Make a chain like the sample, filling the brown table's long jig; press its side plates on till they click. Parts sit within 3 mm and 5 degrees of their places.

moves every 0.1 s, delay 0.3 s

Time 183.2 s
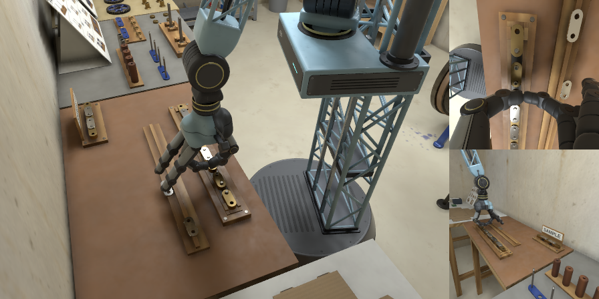C542 R491654406498600499407498462000t500488658i530613666m500507660r470613666e537480426

Rt500501499r500500499
R499499500500501500500m500498499r500504497
R496491499500506500500t500494500i500503498m500506500r500508495
R491483497500514500500t500483501i500510493m500519501r500510493
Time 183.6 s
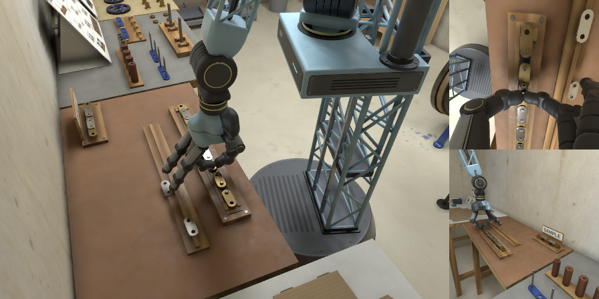C542 R493654407498600499407498462000t500487658i530611667m500507660r470611668e538479426

R481484494500527500500t500476501i500512491m500527501r500509492
R473491492501539500500t500479501i500511491m500524501r500505495
R469497491501545500500m500514500r500505496
R471499491500547500500t500494500r500503497
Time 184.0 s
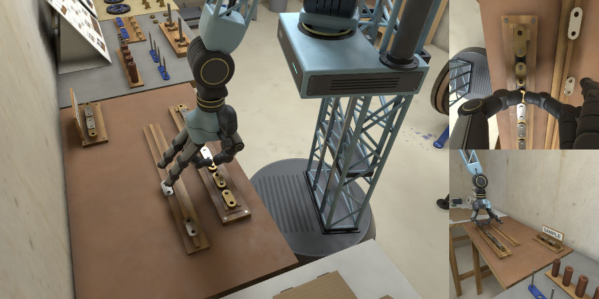C542 R491651407498600499404498472007t500483658i530614666m500512660r470618663e541478426

R471500493500548501500t500498500r500503497
R471501493500547501500r500505496e506525470
R471504491500545500500r500505496
R472507492500542500500
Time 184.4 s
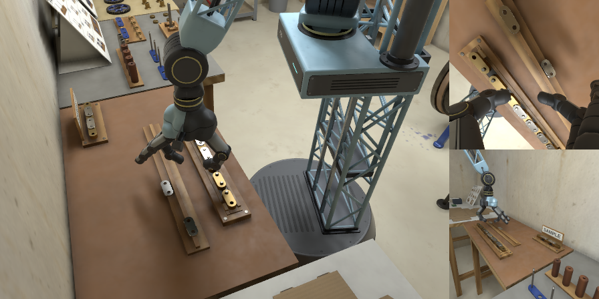C542 R480648403499600500406499534049t500463659i530624657m500535661r470620661e545484417

R477511495500533501500r500504496
R485513496500523501500r500502498
R493509498500512501500
hold
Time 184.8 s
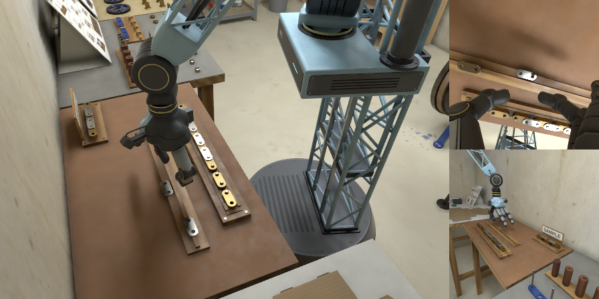C542 R466650399500600502453498588050t500462659i530624657m500535661r470623658e545497403

R500500501
R501500501500499500500
R500501500
R500508500
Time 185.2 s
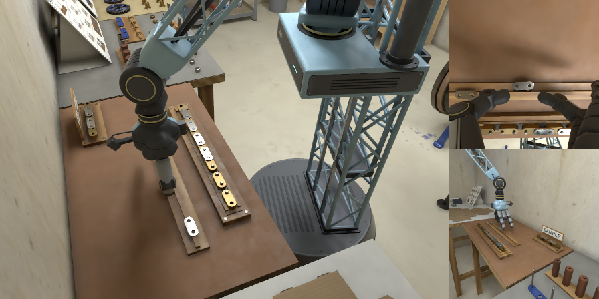C542 R463653398499600502467498594050t500462659i530624657m500535661r470625657e544500400

R500515500
R500519500e493512493
R500518500e493512493
R501514501
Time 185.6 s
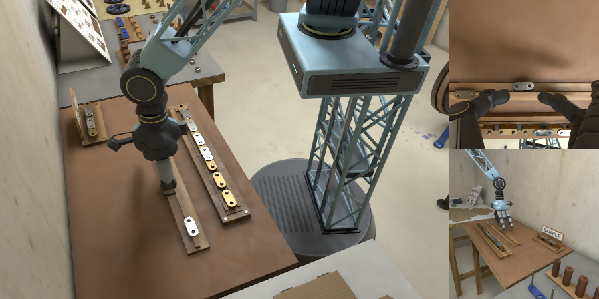C542 R463655398499600502467498594050t500462659i530624657m500535661r470625657e543501400

R500509500
R501505500
hold
hold
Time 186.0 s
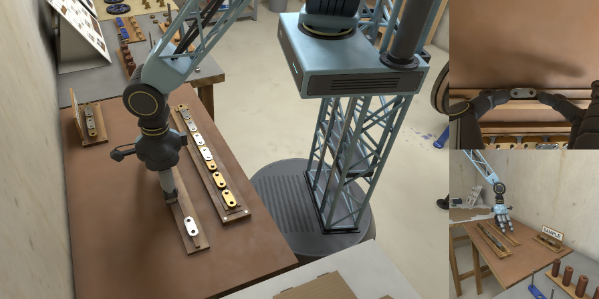C542 R463662398499600502467498594050t500462659i530624657m500535661r470625657e540506397

hold
Rt500504499m500496499
Rt500505499m500495499
Rm500495499
Rm500495500
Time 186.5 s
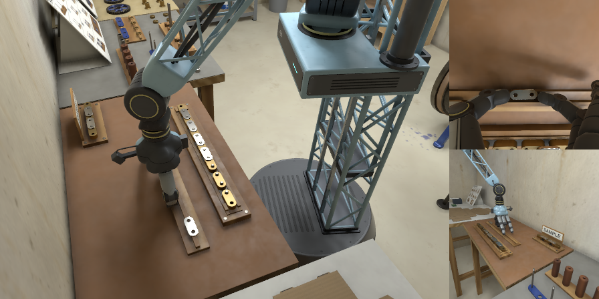C542 R463663398499600502466498594049t500463659i530624657m500535661r470625657e540506397

Rt500499500i500499501m500497499r500499501
Ri500496504m500496498r500494505
R500496500i500494505r500493506
R499488501t500501499i500493506m500497499r500493506
R492484498500501500500i500492506r500493505
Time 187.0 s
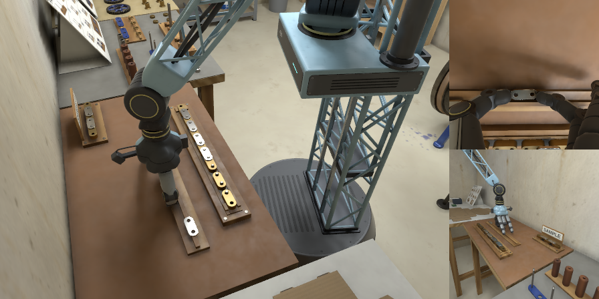C542 R463663398499600502466498594044t500464659i530624657m500532661r470624657e540506397

R479484494i500493505
R466491490500501500500i500494505r500496503
R461500489500502500500i500496503r500496502e481521492
R468510490
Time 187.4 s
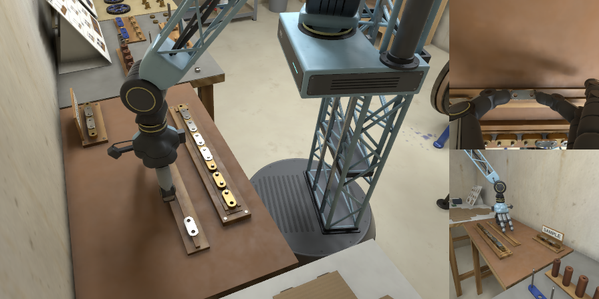C542 R459658397499600502467498594045t500464658i530615665m500531660r470614665e540505398

R480515493500501500500
R491513498
hold
hold
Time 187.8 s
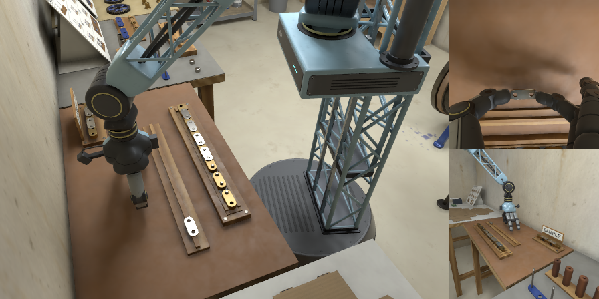C542 R447660393500600502469498595045t500464658i530611668m500531660r470610667e534512395

hold
R500500500
R500502500
R501505501
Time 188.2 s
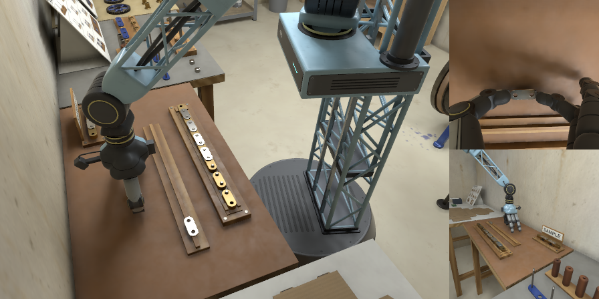C542 R446662393499600502469498595045t500464658i530611668m500531660r470610667e532515395

R502507502
R501508502
R501507501
R500505500
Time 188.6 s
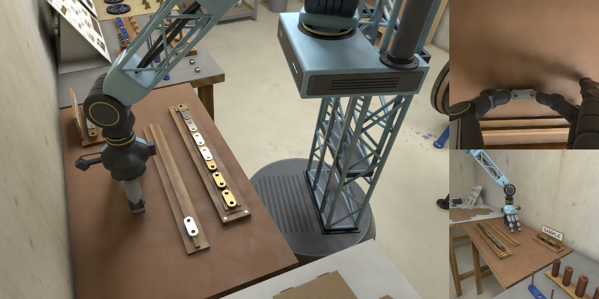C542 R446664393499600502469498595045t500464658i530611668m500531660r470610667e531515394

R501504500
hold
hold
Rt500501500m500499500
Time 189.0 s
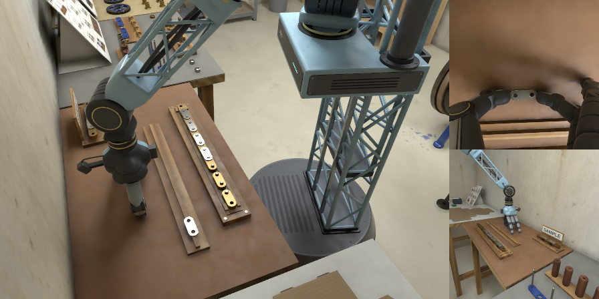C542 R446665393499600503469497595045t500464658i530612667m500532660r470611667e531517394

R500502501t500500501i500500501m500500501r500500501
R500501501t500499501m500501500r500500501
Rr500499500
R500500501t500499502i500502499m500502500r500501499
Rt500498503i500501499m500502500
R501496500499496499500t500497504i500499500m500502500r500499500
R501493500499490500500t500497504
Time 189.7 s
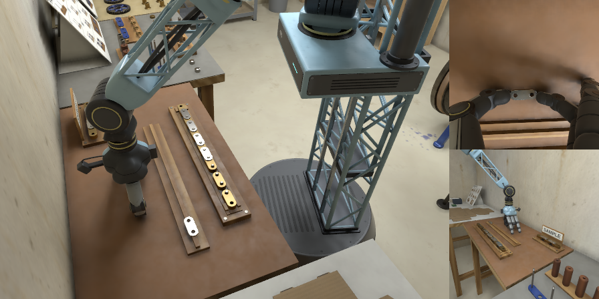C542 R446665393499600503469497595046t500463658i530613667m500532660r470612667e531517394

R500491500499479500500t500499501i500501499
R500491500500469500500t500501499i500506495m500502503r500505497e494486512
R499492500500462500500i500508494m500502503r500507496e493486513
R500494499500459500500i500516487r500507496
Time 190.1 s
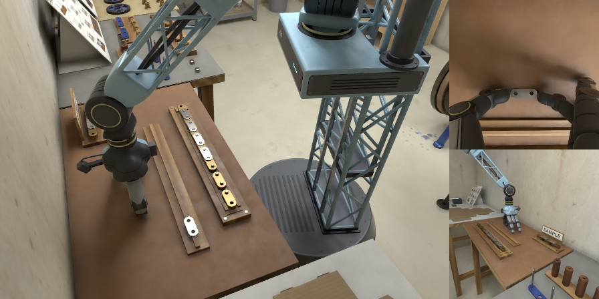C542 R446664393499600502460498591051t500460662i530608670m500534660r470611666e530513397

R499493501500459500500i500515488r500507495
R500493501500459499500r500506495
R500493500500459499500r500505496
R499494499499459500500t500499500e488487519
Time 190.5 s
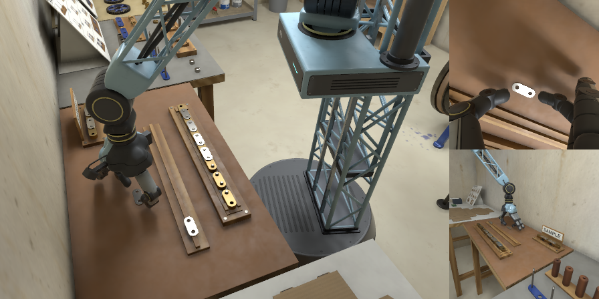C542 R446661393498600501421497562052t500462661i530612668m500536663r470618663e527508401

R499494500499462500500i500505496r500502498
R500493500500466500500
R498495499500473500500
R498497498500481500500
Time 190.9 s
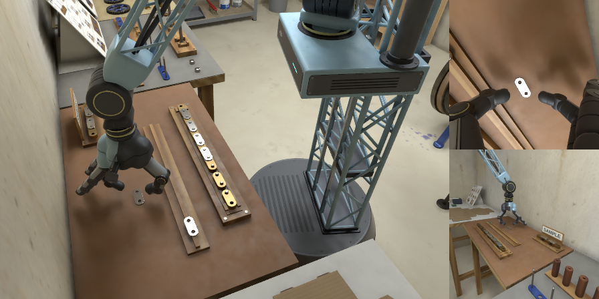C542 R446658393498600500400498505052t500462661i530621661m500536663r470624657e522502409

R499499499500491499500
hold
R500500500500500500500
R500500500
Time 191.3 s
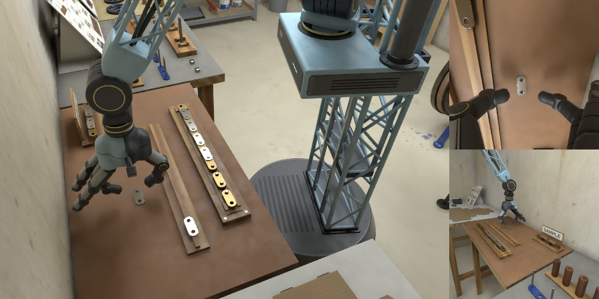C542 R445656392498600499407498464052t500461661i530625657m500536663r470624657e518498415

R500501500t500502497m500498498
R501508501t500506497m500495497
R502516502500499500500t500509497m500492497
R502520502t500511498m500490498
